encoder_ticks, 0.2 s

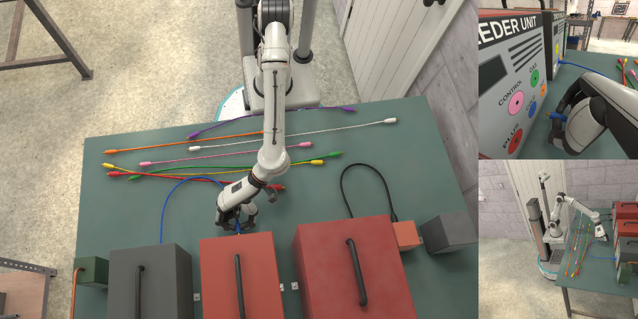R joints 10 15 108 -73 46 127, 692 -230 832, 53 -4 -85, -7 -100 0, 3, tips 24 47 155, 26 78 156, 9 65 89, -14 61 79, -31 59 72. Torso joints 310. Base. Camera 963 -173 2021, -40 -1 -92, 13 99 -7
2160,2217,3278,1212,2572,3493,3,24,47,155,26,78,156,9,65,89,-14,61,79,-31,59,72,310,0,0,2048

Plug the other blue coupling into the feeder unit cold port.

2155,2241,3241,1222,2594,3481,0,26,59,149,28,67,150,9,65,89,-14,62,79,-31,59,72,310,0,0,2048
